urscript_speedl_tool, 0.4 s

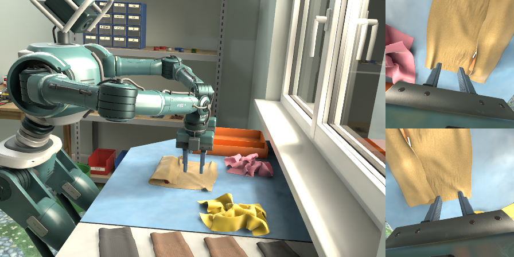R 28 444 1094, 1 100 5, 100 0 -9, 39. L 45 444 1268, 0 100 -5, -100 0 9, 40. Base. Camera 1242, 2 28 96, 100 -6 0

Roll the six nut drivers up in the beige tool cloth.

speedl(in_tool([-0.031, 0.093, 0.020, 0.00, -0.09, 0.03]), a=5) # right
rq_move(185) # right
speedl(in_tool([-0.024, -0.101, 0.020, -0.02, -0.09, 0.01]), a=5) # left
rq_move(188) # left
set_base([0.000, 0.000, 0.000])
